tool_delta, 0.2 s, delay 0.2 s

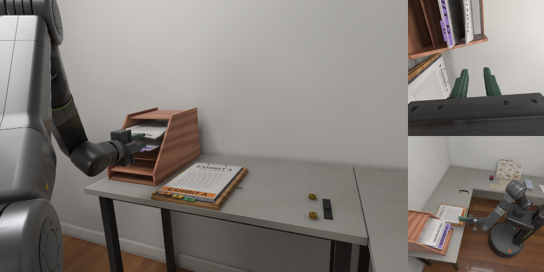R -232 219 913, 43 1 90, 0 -100 1, 27. Base. Camera 1209, -1 23 97, 100 6 0

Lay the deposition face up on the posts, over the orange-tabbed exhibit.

R592500521499501501500
